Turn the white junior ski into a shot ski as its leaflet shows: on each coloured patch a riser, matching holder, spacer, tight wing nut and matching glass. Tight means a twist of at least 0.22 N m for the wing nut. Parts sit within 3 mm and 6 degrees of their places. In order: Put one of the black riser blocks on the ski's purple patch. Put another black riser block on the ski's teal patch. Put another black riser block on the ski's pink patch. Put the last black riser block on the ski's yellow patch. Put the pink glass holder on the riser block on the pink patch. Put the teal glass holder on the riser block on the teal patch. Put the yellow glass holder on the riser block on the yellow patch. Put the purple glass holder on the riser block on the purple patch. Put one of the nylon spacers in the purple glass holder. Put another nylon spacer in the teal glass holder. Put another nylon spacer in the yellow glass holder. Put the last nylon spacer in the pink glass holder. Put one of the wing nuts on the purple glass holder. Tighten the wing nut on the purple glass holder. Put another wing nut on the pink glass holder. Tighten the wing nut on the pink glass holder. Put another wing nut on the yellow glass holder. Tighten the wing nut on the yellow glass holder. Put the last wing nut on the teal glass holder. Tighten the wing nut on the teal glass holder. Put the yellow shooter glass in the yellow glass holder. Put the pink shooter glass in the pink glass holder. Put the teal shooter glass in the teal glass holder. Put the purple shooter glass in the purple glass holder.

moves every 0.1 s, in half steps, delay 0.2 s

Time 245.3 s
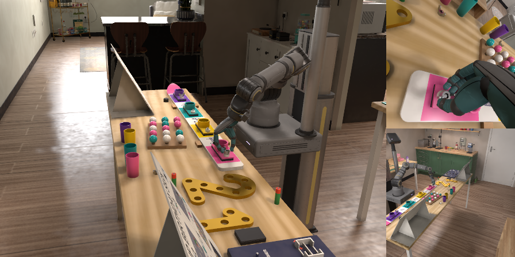C521 R530636546521597492410523538018t513524604i518554606m503556606e595574601

R500498502m500496499
R500498502500502500500t500500501m500496499
Rt499500501m500496498
R500498502498492498500t499500500
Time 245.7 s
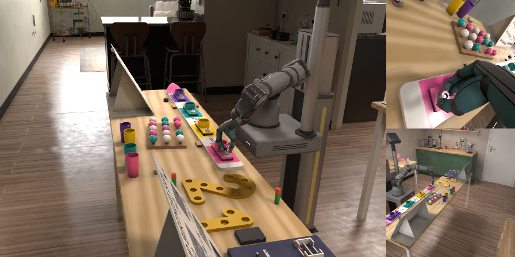C521 R530636546509599492427512568018t514524604i518554606m504555606e594581596

R498490500492454486500
R498484498487408476500m500497498e507430548
R498474498489368474500e498408566
R500472498493350482500e484408575
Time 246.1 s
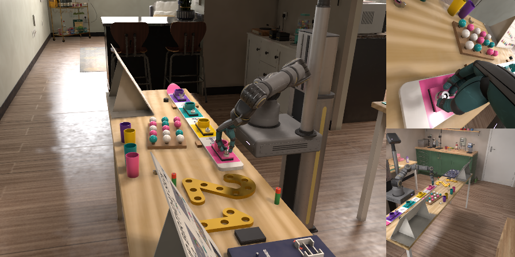C521 R530636546511599492424514563017t513524604i518554606m504554605e595580597

R504474498498344492500m500502501
R506480498498342498500
R506488500498342500500
R506492500498342500500
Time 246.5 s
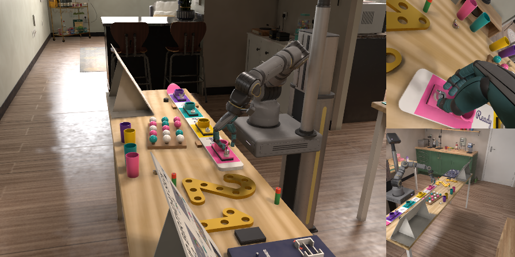C521 R530632545526596502404527493016t513524604i518554606m504552604e593565608

R506496502498342500500m500501501
R506496504498342500500e431486520
R504496506498342500500
R504496506498342500500
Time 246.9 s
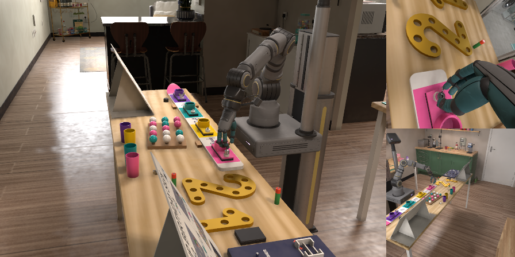C521 R532631546515596522445527421017t513524604i518554606m504554605e582556618

R502500508500342498500
R502500510500342498500
R500506510500342498500
R498512510500350498500e457546455
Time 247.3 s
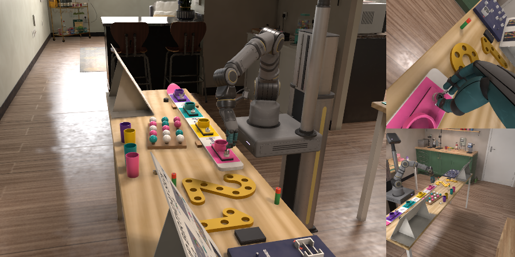C521 R532630547492596525526527407018t513524604i518554606m504555606e572557618

R498528508500392498500
R498538504500448498500
R500534502500528498500
R500520498500592498500
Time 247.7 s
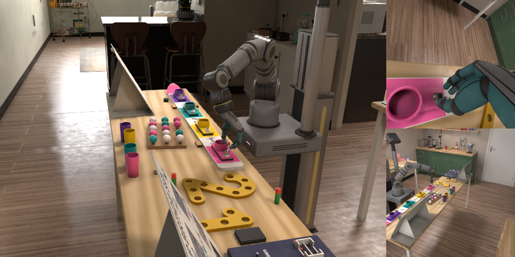C521 R531632547476596511586526457018t513524604i518554606m504555606e564563612

R500506494500634500500
R498500494500652500500e549464533
R496498494500658500500
R496498494500660500500
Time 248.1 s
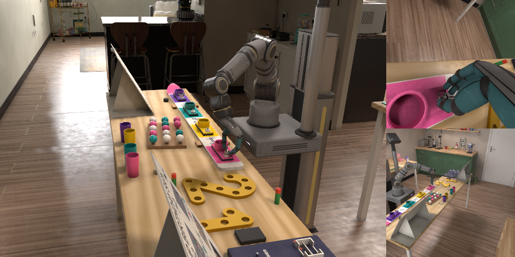C521 R531636547481597518569526433018t512523604i518554606m504555606e566561613

R494498496498658500500e568484510
R492498496498658500500t502502500m500499499
R492498498498658502500
R490498500500660502500
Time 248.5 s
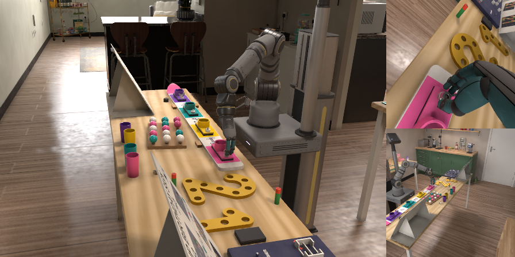C521 R532636546503596527492527404019t511523604i518554606m504556606e575557617

R490498502500660502500t503501501e589550451
R490498504500660502500e580568440
R492496504500658504500m499497500e568580434
R494496506502658508500
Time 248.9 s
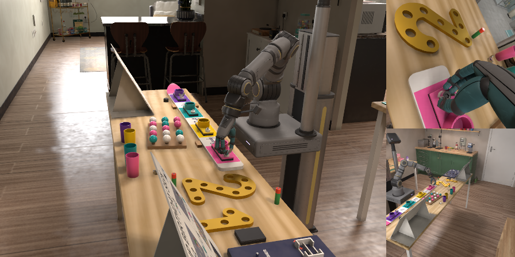C521 R531637546523596515421527445018t512524604i518554606m504556605e588560612

R496496506507656520500t501501499
R500496506513646528500m500497499
R502496504513604526500m500497498
R502498504508558516500
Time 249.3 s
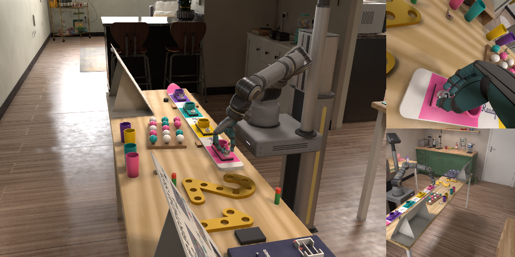C521 R530636546524597494407524528018t514524605i518554606m503556606e597573602

Rm500496498
Rt499500500
Rm501497499
hold
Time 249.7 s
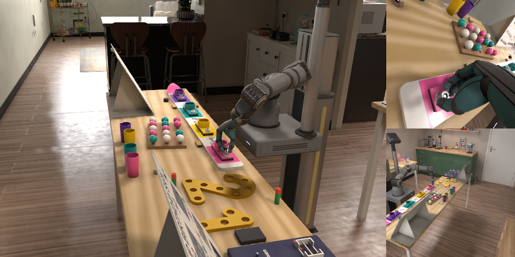C521 R530636546509599492427512568017t514525604i518554606m503555605e596583595

R498494500496474492500t499499500
R498488498489430480500m500497499
R498480498487386474500e506416558
R500472498491358478500e494404570
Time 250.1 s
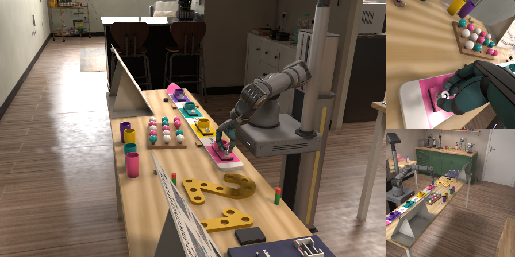C521 R530636546511599492424514563017t513524604i518554606m504554605e596582596

R502472498496346488500m500501501e478408575
R504476498498342496500m500502501e460414573
R506484498498342498500
R506492500498342500500m500502500
